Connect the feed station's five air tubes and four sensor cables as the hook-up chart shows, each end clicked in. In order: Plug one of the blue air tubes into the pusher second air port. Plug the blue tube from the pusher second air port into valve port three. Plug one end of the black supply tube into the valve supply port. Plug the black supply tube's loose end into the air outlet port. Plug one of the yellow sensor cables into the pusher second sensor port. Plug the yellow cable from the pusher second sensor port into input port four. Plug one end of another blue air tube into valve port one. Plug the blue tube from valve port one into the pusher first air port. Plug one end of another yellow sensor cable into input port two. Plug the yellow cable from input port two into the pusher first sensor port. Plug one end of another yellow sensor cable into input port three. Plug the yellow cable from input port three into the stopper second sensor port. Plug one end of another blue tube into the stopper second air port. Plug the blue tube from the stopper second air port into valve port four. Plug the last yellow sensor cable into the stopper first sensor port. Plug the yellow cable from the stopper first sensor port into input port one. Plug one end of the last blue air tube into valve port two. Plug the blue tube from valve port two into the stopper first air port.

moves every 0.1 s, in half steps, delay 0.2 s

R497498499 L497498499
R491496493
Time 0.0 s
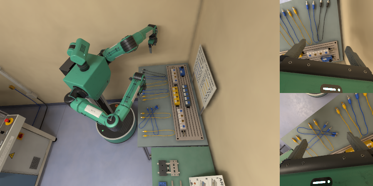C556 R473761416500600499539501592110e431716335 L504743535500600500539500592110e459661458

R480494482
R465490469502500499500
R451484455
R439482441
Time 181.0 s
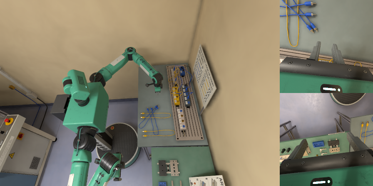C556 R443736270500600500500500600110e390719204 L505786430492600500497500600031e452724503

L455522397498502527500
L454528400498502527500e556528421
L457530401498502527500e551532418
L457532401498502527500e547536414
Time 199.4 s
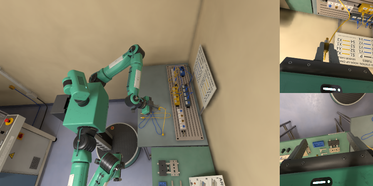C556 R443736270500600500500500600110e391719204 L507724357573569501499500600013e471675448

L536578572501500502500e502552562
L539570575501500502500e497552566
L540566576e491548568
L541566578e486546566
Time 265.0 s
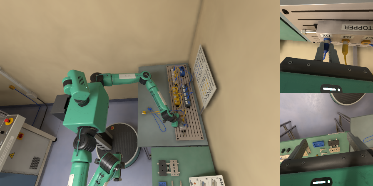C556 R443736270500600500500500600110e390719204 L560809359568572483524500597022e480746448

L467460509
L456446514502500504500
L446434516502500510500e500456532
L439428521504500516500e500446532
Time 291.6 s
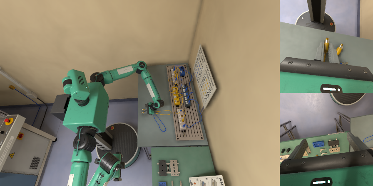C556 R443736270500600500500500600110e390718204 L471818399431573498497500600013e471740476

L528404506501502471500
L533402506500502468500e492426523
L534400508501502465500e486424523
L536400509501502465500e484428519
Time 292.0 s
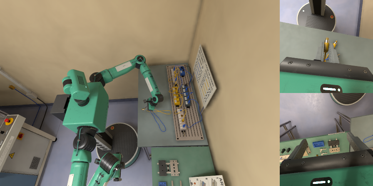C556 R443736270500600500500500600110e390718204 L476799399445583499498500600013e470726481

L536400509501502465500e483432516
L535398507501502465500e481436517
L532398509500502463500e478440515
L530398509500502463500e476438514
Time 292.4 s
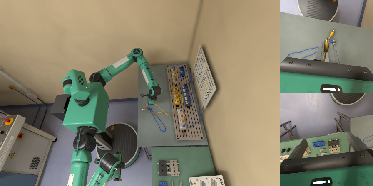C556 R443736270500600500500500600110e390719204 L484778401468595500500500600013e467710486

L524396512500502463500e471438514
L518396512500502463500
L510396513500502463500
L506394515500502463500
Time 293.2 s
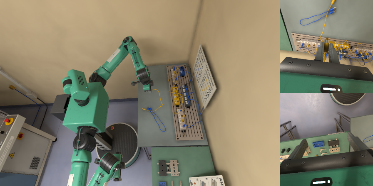C556 R443736270500600500500500600110e390719204 L493734405522598500502500600013e453687494

L502396514498504464500
L501394517497502462500
L501396523499500461500
L501400534500502463500
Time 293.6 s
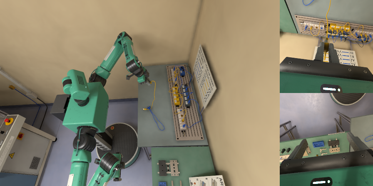C556 R443736270500600500500500600110e390718204 L493712408547588498505500600013e444679498

L504412550499502470500e450502536
L506426567498502475500e447516544
L509446580499500481500e448530547
L509466585499500487500e451540548
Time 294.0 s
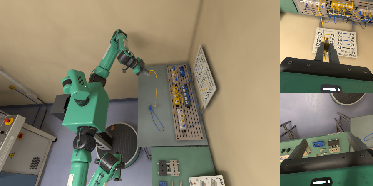C556 R443736270500600500500500600110e390718204 L494691415567574496506500600013e435677503

L509484585500500494500e453542543
L508494583
L508498583
L508498583
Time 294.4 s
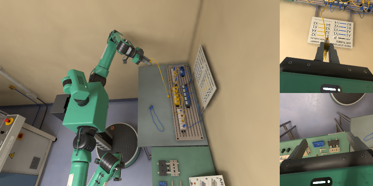C556 R443736270500600500500500600110e390718204 L497683432575567495507500600013e424684513

L508498583
L508498583
L508498581
L507498579
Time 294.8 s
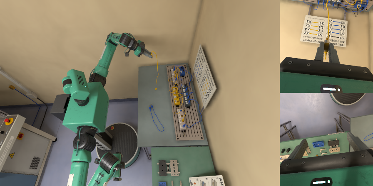C556 R443736270500600500500500600110e390718204 L499683450574567495506500600013e416694520

L506498573e467522514
L506498562
L503496544
L501498528
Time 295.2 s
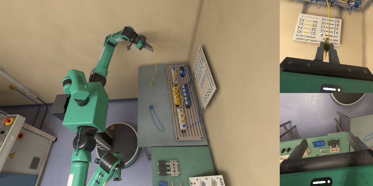C556 R443736270500600500500500600110e390718204 L501683468574567495506500600013e407701525

hold
hold
L497498499
hold
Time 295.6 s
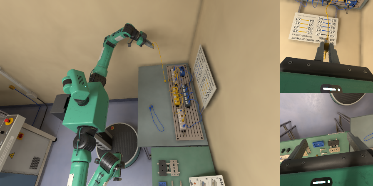C556 R443736270500600500500500600110e390718204 L502683474575566495506500600013e406702525

hold
hold
hold
L497498497
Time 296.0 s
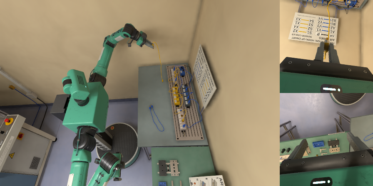C556 R443736270500600500500500600110e390718204 L502683474575566495506500600013e406702525

hold
hold
hold
hold
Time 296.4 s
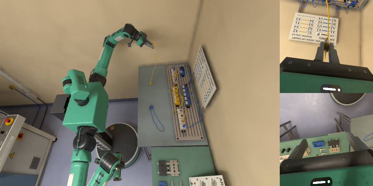C556 R443736270500600500500500600110e390718204 L502683473575566495506500600013e406702525

hold
hold
hold
hold
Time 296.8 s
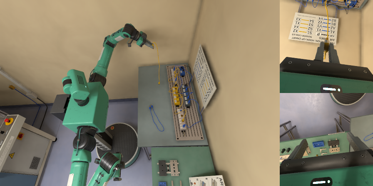C556 R443736270500600500500500600110e390718204 L502683473575566495506500600013e406702525

hold
hold
hold
hold
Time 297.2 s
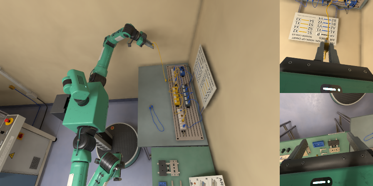C556 R443736270500600500500500600110e390718204 L502683473575566495506500600013e406702525

hold
hold
hold
hold
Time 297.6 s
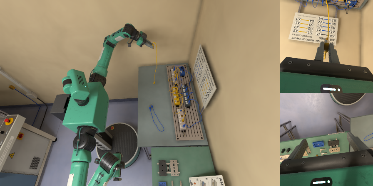C556 R443736270500600500500500600110e390718204 L502683473575566495506500600013e406702525

hold
hold
hold
hold
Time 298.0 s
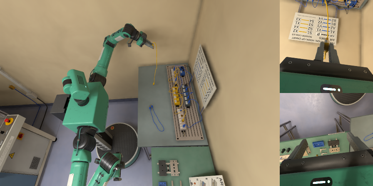C556 R443736270500600500500500600110e390718204 L502683473575566495506500600013e406702525

hold
hold
hold
hold
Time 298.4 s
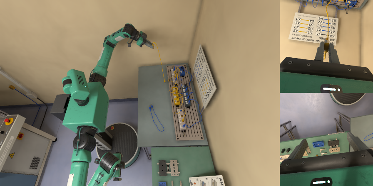C556 R443736270500600500500500600110e390718204 L502683473575566495506500600013e406702525

hold
hold
hold
hold
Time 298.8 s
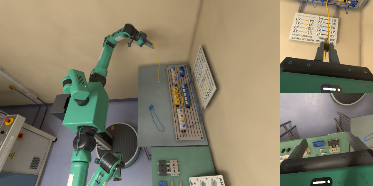C556 R443736270500600500500500600110e390718204 L502683473575566495506500600013e406702525

hold
hold
hold
hold
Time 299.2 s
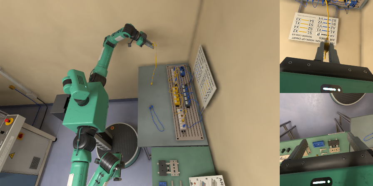C556 R443736270500600500500500600110e390718204 L502683473575566495506500600013e406702525

hold
hold
hold
hold
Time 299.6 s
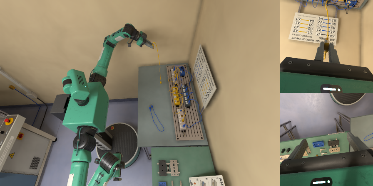C556 R443736270500600500500500600110e390718204 L502683473575566495506500600013e406702525

hold
hold
hold
hold
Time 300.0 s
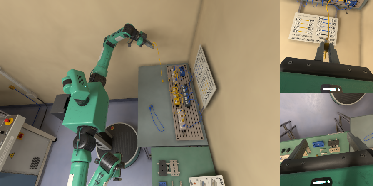C556 R443736270500600500500500600110e390718204 L502683473575566495506500600013e406702525

hold
hold
hold
hold
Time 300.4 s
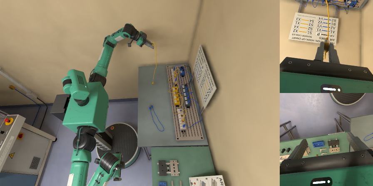C556 R443736270500600500500500600110e390718204 L502683473575566495506500600013e406702525

hold
hold
hold
hold
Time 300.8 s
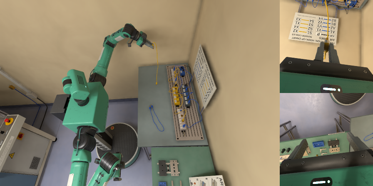C556 R443736270500600500500500600110e390718204 L502683473575566495506500600013e406702525

hold
hold
hold
hold
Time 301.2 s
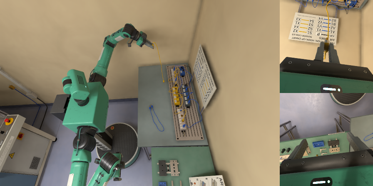C556 R443736270500600500500500600110e390718204 L502683473575566495506500600013e406702525

hold
hold
hold
hold
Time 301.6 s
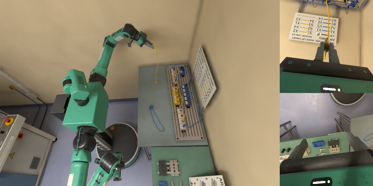C556 R443736270500600500500500600110e390718204 L502683473575566495506500600013e406702525

hold
hold
hold
hold
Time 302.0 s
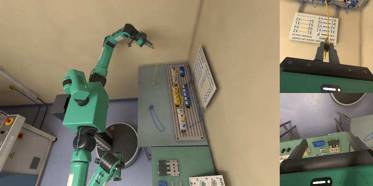C556 R443736270500600500500500600110e390718204 L502683473575566495506500600013e406702525

hold
hold
hold
hold
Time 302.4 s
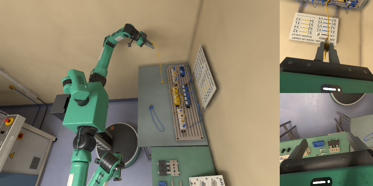C556 R443736270500600500500500600110e390718204 L502683473575566495506500600013e406702525

hold
hold
hold
hold
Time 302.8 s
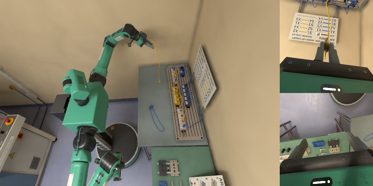C556 R443736270500600500500500600110e390718204 L502683473575566495506500600013e406702525

hold
hold
hold
hold
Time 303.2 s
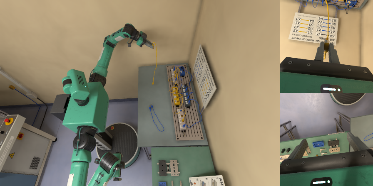C556 R443736270500600500500500600110e390718204 L502683473575566495506500600013e406702525

hold
hold
hold
hold
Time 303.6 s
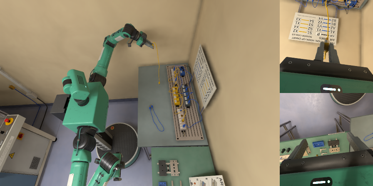C556 R443736270500600500500500600110e390718204 L502683473575566495506500600013e406702525

hold
hold
hold
hold
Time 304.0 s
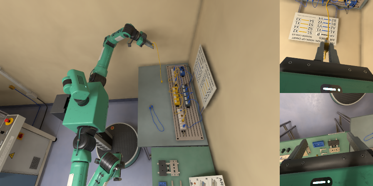C556 R443736270500600500500500600110e390718204 L502683473575566495506500600013e406702525

hold
hold
hold
hold
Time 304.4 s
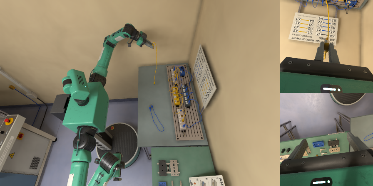C556 R443736270500600500500500600110e390718204 L502683473575566495506500600013e406702525

hold
hold
hold
hold
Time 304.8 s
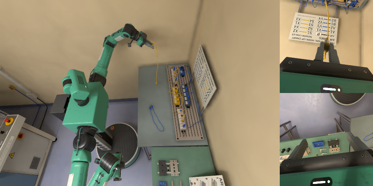C556 R443736270500600500500500600110e390718204 L502683473575566495506500600013e406702525

hold
hold
hold
hold
